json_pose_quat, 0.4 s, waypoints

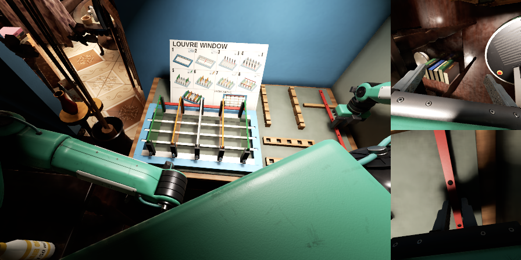R 309 -808 32, 0 0 -100, -48 -88 0, 21. L 298 65 90, 16 46 -87, -66 -61 -44, 110. Base. Head -24 56. Camera 120 -33 713, 52 -22 -83, -40 -92 0
{"right": {"position": [0.309, -0.808, 0.032], "rotation": [0.001, 0.968, -0.250, -0.001], "gripper": 0.021}, "left": {"position": [0.298, 0.065, 0.090], "rotation": [0.250, -0.898, 0.363, 0.010], "gripper": 0.110}, "base": [0.000, 0.000, 0.000], "head": [-0.411, 0.969]}

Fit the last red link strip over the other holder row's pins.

{"right": {"position": [0.308, -0.807, 0.031], "rotation": [-0.004, 0.968, -0.250, 0.000], "gripper": 0.000}, "head": [-0.412, 0.968]}
